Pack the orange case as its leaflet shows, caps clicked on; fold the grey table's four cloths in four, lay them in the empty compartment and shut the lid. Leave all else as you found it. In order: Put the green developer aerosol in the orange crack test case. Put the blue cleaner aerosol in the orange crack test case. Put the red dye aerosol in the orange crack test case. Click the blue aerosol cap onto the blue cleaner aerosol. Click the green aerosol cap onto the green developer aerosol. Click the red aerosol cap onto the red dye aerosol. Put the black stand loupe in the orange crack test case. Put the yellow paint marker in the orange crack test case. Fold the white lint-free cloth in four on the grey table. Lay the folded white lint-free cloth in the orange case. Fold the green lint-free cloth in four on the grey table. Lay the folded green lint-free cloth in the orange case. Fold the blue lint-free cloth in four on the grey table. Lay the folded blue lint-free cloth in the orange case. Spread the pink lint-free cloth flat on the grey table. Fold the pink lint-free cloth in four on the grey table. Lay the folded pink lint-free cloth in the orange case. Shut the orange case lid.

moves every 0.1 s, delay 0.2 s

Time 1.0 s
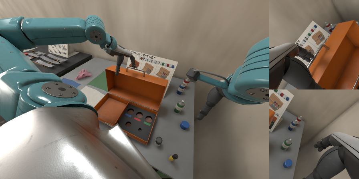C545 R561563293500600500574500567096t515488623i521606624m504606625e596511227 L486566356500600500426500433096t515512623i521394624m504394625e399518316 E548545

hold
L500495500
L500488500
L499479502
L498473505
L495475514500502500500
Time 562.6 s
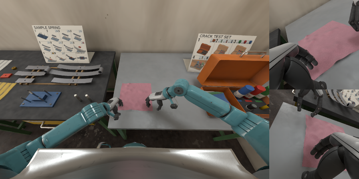C554 R529633312501597477415513550046t515516624i521577626m504577625e605583267 L475634308528596496491499400045t515483624i521423626m504423625e399598245 E500554

R498499498503517498500 L501498501499499505500
R498499498503518497500 L501498501499499505500
R498499499503518497500 L500498501500499505500
R498499499503517498500 L500498501500499505500
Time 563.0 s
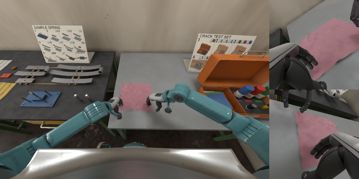C554 R528632311499598481431513571046t515516624i521577626m504577625e606585263 L475633308521598496494497400045t515483624i521423626m504423625e402599248 E500554

R498498498503517498500 L501498501499498505500
R498498498503518497500 L501498501499498506500
R498499498503518497500 L501498501500499505500
R497499498504517497500 L500498501500499505500
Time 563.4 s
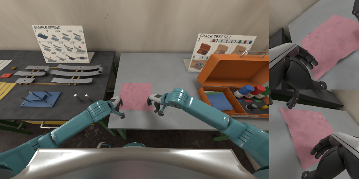C554 R527632311498599485452512587045t515516624i521577626m504577625e603590260 L475632308514599496496496400045t515483624i521423626m504423625e405600250 E500554

R498499498503517497500 L500498501499499505500
R498498499503517498500 L500498501499499505500
R498499499503516498500e485509499 L500499501499499505500
R498499499502514498500 L501499501500499504500
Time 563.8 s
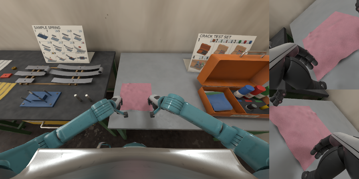C554 R526631310499600491477509597045t515516624i521577626m504577625e597595258 L475631309507600495498495400045t515483624i521423626m504423625e409601253 E500554

R498499499502511498500 L501499501500499503500
R499500499501507498500 L500499500500499502500
hold
L500500500
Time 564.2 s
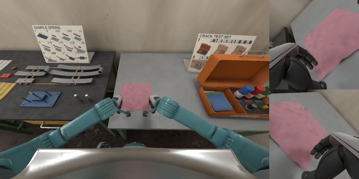C554 R526631310499600494498506600045t515516624i521577626m504577625e591598257 L475631309501600495500495400045t515483624i521423626m504423625e412601255 E500554

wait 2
R500500501 L500500501
R500500502 L500500502 B498500500
R500500505 L500500505 B495499500
R500500507 L500500506 B493499500
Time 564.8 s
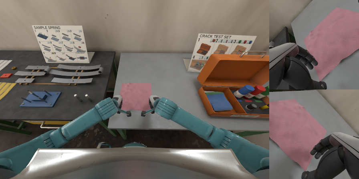C554 R526631310500600494500506600045t515516624i521577626m504577625e590599257 L475631309500600495501495400045t515483624i521423626m504423625e412602255 E500554

R500500508 L500500508 B492499500
R499500511 L499500511 B490499500
R499500513 L499500513 B488499501
R499499513 L499500514 B487499501
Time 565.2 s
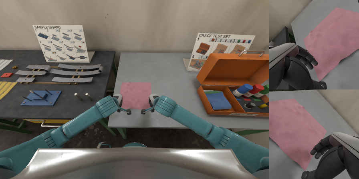C554 R525631312500600494500506600045t515516624i521577626m504577625e589599259 L475631312500600495501495400045t515483624i521423626m504423625e412601257 E500554

R499500514 L499500514 B486499500
R499500516 L499500516 B485499500
R499500516 L499499516e500495511 B484499500
R499499515 L499499516 B485499500
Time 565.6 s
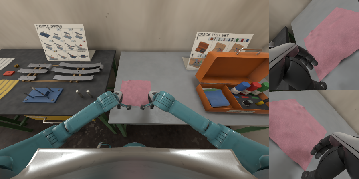C554 R525631318500600494500506600045t515516624i521577626m504577625e588598262 L475631318500600495501495400045t515483624i521423626m504423625e413600260 E500554

R499500515 L498500516 B485499500
R499501515 L499500515 B486499501
R499500514 L499500513 B487499501
R499499513 L499500512 B488499500
